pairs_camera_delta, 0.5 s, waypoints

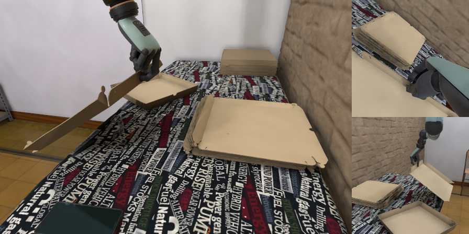R -95 -112 568, -29 79 54, 92 39 -9, 0, tips 14 48 123, 22 59 123, 5 59 122, -12 43 56, -28 40 51. Base. Camera 392, -3 -88 -48

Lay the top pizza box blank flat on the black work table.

position x=-12 y=+4 z=+5 rotation rx=+0.0 ry=-3.4 rz=-1.3 thumb thumb_x=+6 thumb_y=+30 thumb_z=-18 index index_x=-1 index_y=-15 index_z=-7 middle middle_x=+0 middle_y=-15 middle_z=-8 ring ring_x=+0 ring_y=+0 ring_z=+0 little little_x=+0 little_y=+0 little_z=+0
